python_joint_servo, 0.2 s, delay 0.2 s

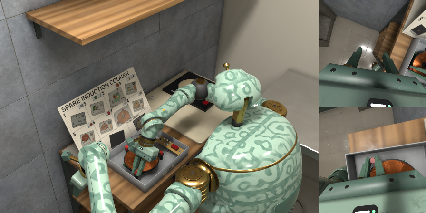R joints 107 -8 -94 88 -104 66 -20, 394 220 50, -7 48 -87, 99 12 -1, 14. L joints 99 100 -62 128 -124 111 3, 399 456 158, 37 7 -93, 19 -98 1, 59. Torso joints 221. Base. Camera -297 812 1079, 55 -57 -61, -71 -70 1
right.servo_j([1.859, -0.139, -1.641, 1.538, -1.807, 1.157, -0.343])
right.gripper.move(0.014)
left.servo_j([1.733, 1.752, -1.081, 2.229, -2.169, 1.940, 0.046])
left.gripper.move(0.059)
torso.move(0.221)
base.move(0.000, 0.000, 0.000)

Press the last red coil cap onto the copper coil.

right.servo_j([1.861, -0.139, -1.639, 1.538, -1.805, 1.160, -0.345])
right.gripper.move(0.029)
left.servo_j([1.733, 1.752, -1.081, 2.229, -2.169, 1.939, 0.047])
